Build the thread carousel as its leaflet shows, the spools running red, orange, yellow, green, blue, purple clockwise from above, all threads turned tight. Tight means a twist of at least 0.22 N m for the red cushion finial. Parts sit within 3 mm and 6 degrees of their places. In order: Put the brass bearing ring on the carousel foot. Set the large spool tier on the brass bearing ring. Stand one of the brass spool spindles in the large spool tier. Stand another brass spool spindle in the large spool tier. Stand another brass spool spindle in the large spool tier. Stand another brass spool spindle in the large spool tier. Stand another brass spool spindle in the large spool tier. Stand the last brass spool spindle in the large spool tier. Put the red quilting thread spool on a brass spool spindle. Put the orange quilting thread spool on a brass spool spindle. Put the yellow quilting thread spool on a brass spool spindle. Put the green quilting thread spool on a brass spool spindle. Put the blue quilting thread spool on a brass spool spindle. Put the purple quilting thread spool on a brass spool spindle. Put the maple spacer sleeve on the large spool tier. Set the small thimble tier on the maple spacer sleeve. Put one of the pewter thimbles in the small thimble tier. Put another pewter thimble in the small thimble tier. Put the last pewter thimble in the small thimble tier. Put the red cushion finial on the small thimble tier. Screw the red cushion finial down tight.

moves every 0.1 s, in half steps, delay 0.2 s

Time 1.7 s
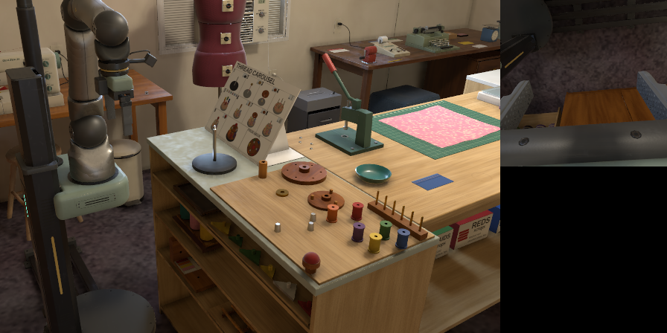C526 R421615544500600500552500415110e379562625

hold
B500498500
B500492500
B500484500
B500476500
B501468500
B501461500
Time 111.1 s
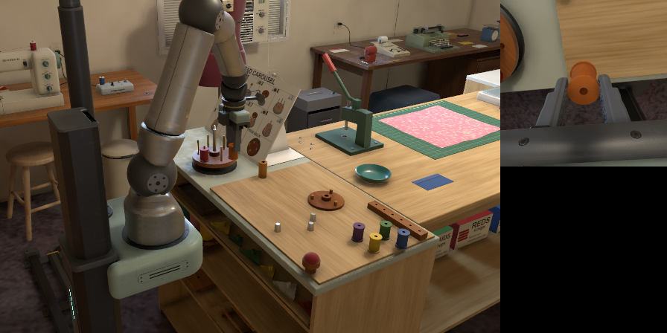C526 R487659617500600500552500415031e471547544

R443482592
R445482593
R446484591
R447488585
R455492574e502532557
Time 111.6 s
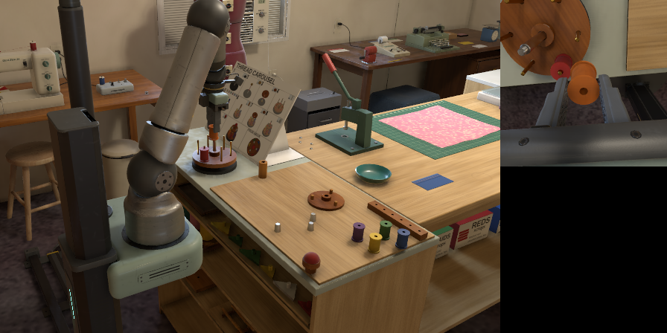C526 R471654642500600500552500415031e474553560

R465496559
R476500539
R483502525
R493506514
R498506506
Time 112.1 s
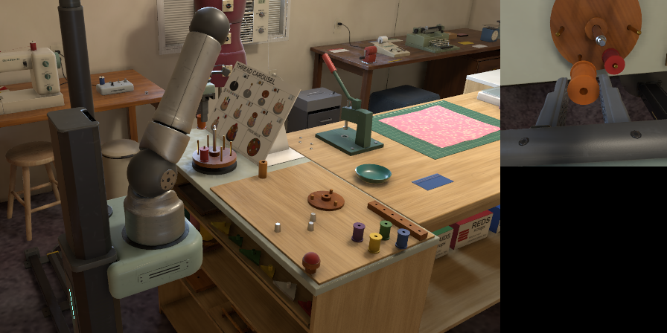C526 R460653658500600500552500415031e474561574

R500504500
hold
hold
hold
R492516494
R487532491
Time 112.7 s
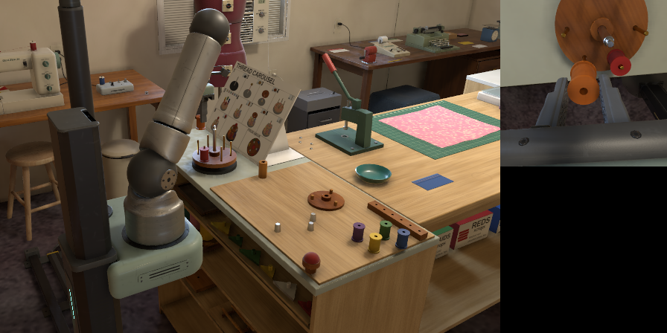C526 R460654659500600500552500415031e474562576

R488536492
R493532496
R498530499
R500530500
R500536500
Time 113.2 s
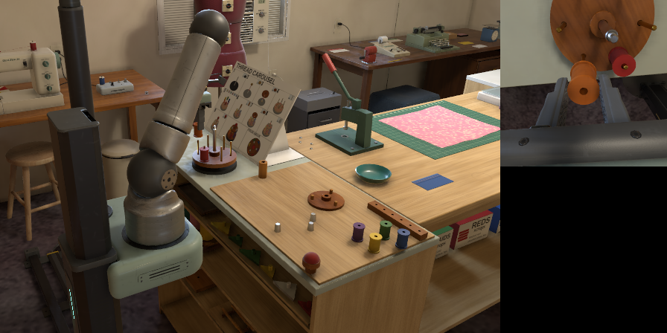C526 R458661658500600500552500415031e473563577

R498542499
R500548500
R500550500e511522519
R498538499
R500520500
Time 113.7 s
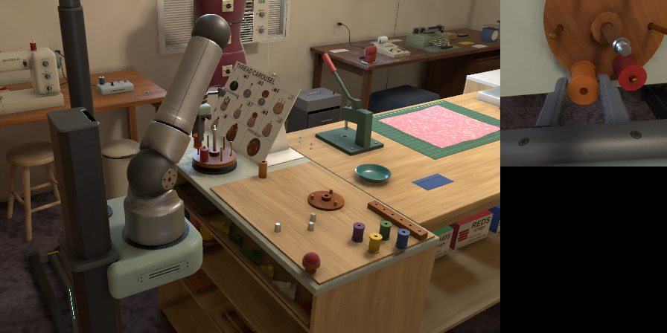C526 R458673658500600500552500415031e475568583

hold
hold
R500500500
hold
R500500500500500500511
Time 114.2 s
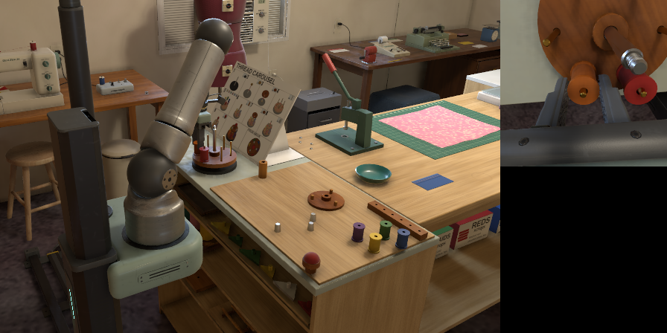C526 R457677658500600500552500415031e476569584

hold
R500496500
R500478500
R501458498
R509454490
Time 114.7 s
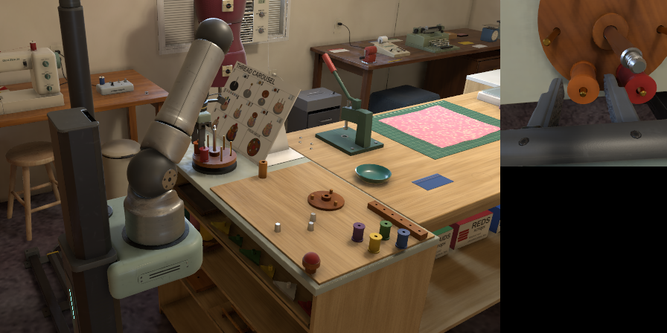C526 R457675658500600500552500415042e475568583

R526462476500500500503
R547476455
R564488437
R574496427
R576502423e523476438
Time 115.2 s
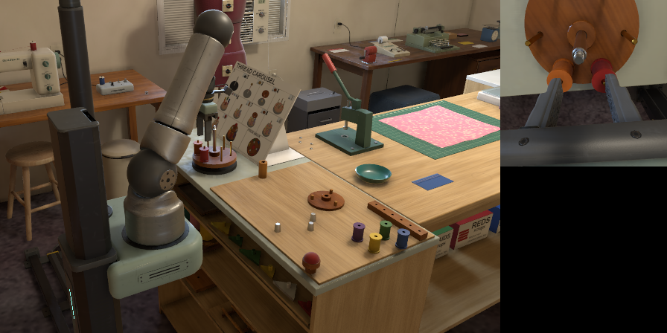C526 R465667650500600501552501415045e476562575

R577504422
R577504422
R575502425
R576504423
R578504424
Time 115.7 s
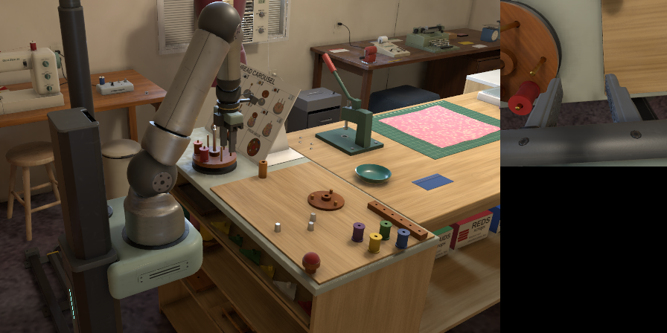C526 R486667629500600501552501415045e481555558

R576504423
R576504423e512494453
R576502423e514496454
R577502422e512496457
R576504423e512500460
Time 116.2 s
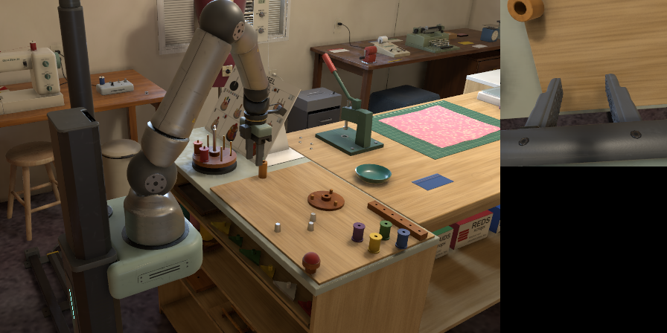C526 R507668608500600501552501415045e483552544

R576504423
R578504424
R578504424
R576504423
R576502423
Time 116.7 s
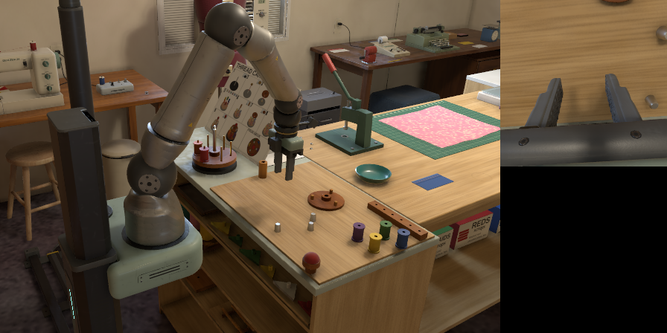C526 R528669587500600501552501415045e486552532

R576504423
R579504423e530518460
R576504423e530520460
R576504423e530520462
R575504425e531522465
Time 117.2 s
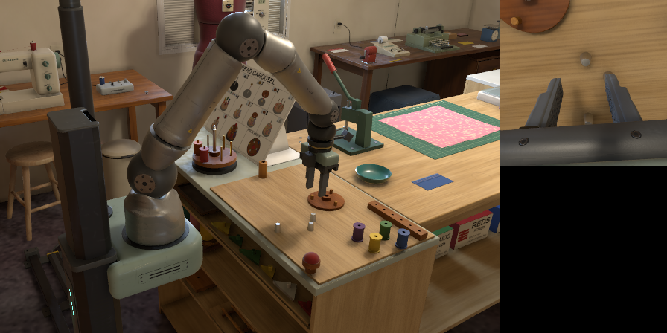C526 R551670564500600501552501415045e495556520

R576504423e531526465
R576506423e532530464
R574508427e533534465
R569512430
R558516443
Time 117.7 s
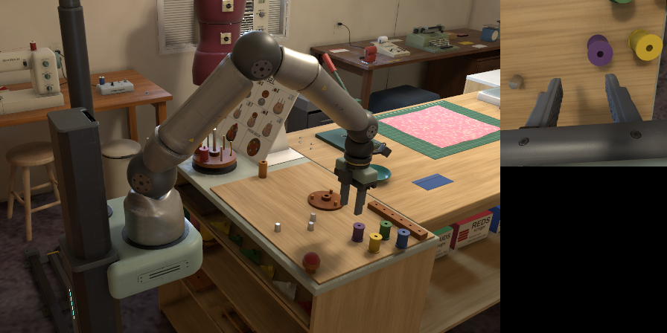C526 R570671545499600501552501415045e502562512

R544518457
R527520475
R513520487
R506516494
R501508498
